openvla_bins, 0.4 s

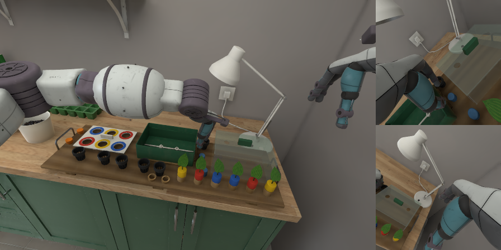R 374 -48 485, -8 82 56, 13 -55 82, 119, tips 21 -14 152, 30 130 154, 6 130 155. L 59 59 701, -13 80 58, -45 48 -76, 19, tips 21 -31 153, 23 -85 155, 8 -54 93. Base. Camera 1488, 8 -82 -56

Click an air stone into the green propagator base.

128 128 128 128 128 128 255 128 128 128 128 128 128 128 128 128 129 158 147 129 127 130 41 128 128 128 128 128 128 128 128 128 128 128 128
